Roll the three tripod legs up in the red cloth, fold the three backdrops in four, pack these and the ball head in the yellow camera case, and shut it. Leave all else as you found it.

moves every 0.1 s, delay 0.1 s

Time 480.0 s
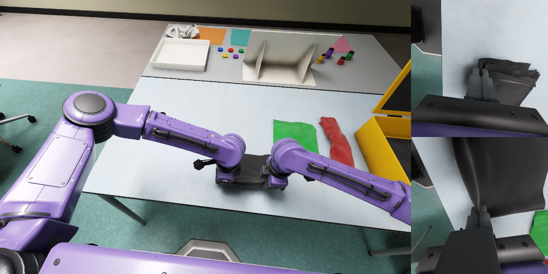C554 R560663309500600500512500599006e627597261 L520663313500600500511500599005e443575315 E506554

R498515483 L498515484
R498512487 L498512487
R499508491 L499508491
hold
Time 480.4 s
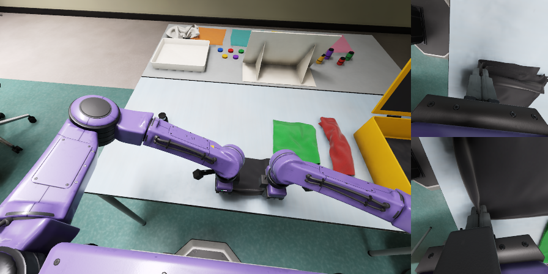C554 R559668304500600500511500599006e628599258 L519668308500600499511501599005e443578315 E506554

hold
hold
hold
R499501499500500500510 L500500499500499499504
R499501498500500500511 L500501498500499499512
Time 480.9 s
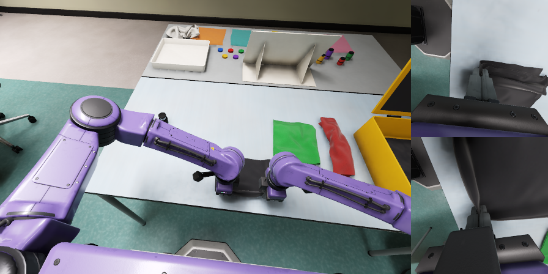C554 R559669303500600500511500599006e628599258 L519669308500600500512500599005e444578315 E506554

R499500496 L499501496
R499500495500501500509 L499500495501500500509
R500500494 L499500494
R499500493 L500500494
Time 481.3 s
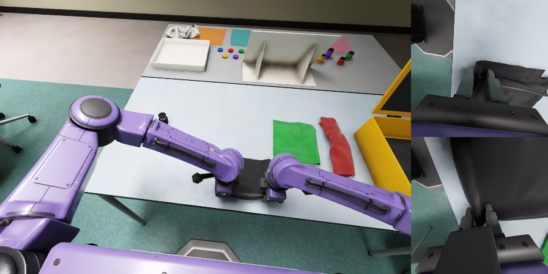C554 R559669302500600500511500599026e628599257 L519669306500600500511500599026e443578315 E506554

R499500493 L500500493
R498500492 L499500492e498502500
R499500491 L499499491
R499500489 L498500489
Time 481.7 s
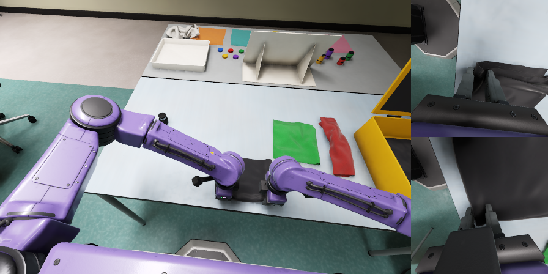C554 R559669300500600500512500599026e629599256 L519669304500600501511499599026e444578315 E506554

R499500488 L499500488
R499500487 L499500487
R499500491
L499500495
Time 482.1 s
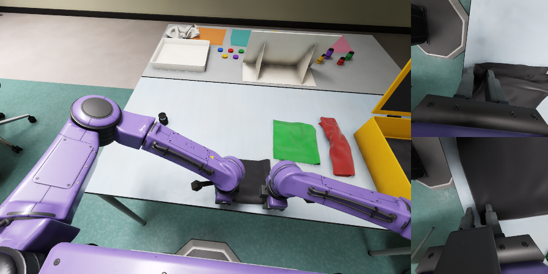C554 R558669296500600500512500599026e629598255 L519669301500600501511499599026e444578315 E506554

hold
hold
hold
R500496499 L500496499
R500491498500500500503 L500491498500500500503
